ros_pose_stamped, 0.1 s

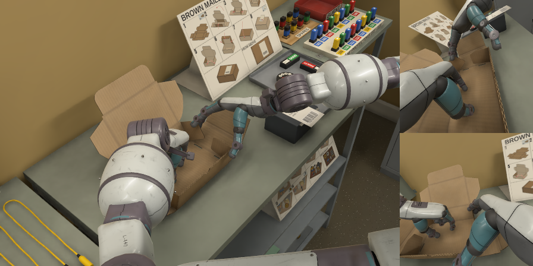R 714 -62 80, 13 71 -70, 98 -21 -3, 119, tips 21 -22 147, 32 137 149, 5 141 149. L 752 51 23, 1 0 -100, -41 91 0, 27, tips 21 -23 153, 22 -87 154, 8 -54 92. Base. Camera 141 670 952, 48 -56 -68, -76 -65 0
right_pose: {position: {x: 0.7140, y: -0.0624, z: 0.0798}, orientation: {x: -0.721, y: -0.574, z: -0.294, w: 0.255}}
right_gripper: {position: 0.1190}
right_thumb: {thumb_x: 0.0211, thumb_y: -0.0219, thumb_z: 0.1467}
right_index: {index_x: 0.0322, index_y: 0.1367, index_z: 0.1492}
right_middle: {middle_x: 0.0050, middle_y: 0.1411, middle_z: 0.1491}
left_pose: {position: {x: 0.7520, y: 0.0513, z: 0.0231}, orientation: {x: -0.211, y: 0.978, z: -0.001, w: 0.003}}
left_gripper: {position: 0.0269}
left_thumb: {thumb_x: 0.0210, thumb_y: -0.0230, thumb_z: 0.1532}
left_index: {index_x: 0.0225, index_y: -0.0866, index_z: 0.1542}
left_middle: {middle_x: 0.0084, middle_y: -0.0540, middle_z: 0.0918}
base: {forward: 0.0000, left: 0.0000, turn_left: 0.000}

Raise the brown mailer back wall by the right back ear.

right_pose: {position: {x: 0.7082, y: -0.0612, z: 0.0638}, orientation: {x: -0.713, y: -0.583, z: -0.305, w: 0.241}}
right_thumb: {thumb_x: 0.0211, thumb_y: -0.0223, thumb_z: 0.1465}
right_index: {index_x: 0.0268, index_y: 0.1341, index_z: 0.1503}
right_middle: {middle_x: 0.0079, middle_y: 0.1331, middle_z: 0.1509}
left_pose: {position: {x: 0.7505, y: 0.0524, z: 0.0032}, orientation: {x: -0.210, y: 0.978, z: 0.001, w: 0.000}}
left_gripper: {position: 0.0255}
left_thumb: {thumb_x: 0.0215, thumb_y: -0.0266, thumb_z: 0.1532}
left_index: {index_x: 0.0224, index_y: -0.0888, index_z: 0.1550}
left_middle: {middle_x: 0.0084, middle_y: -0.0541, middle_z: 0.0920}
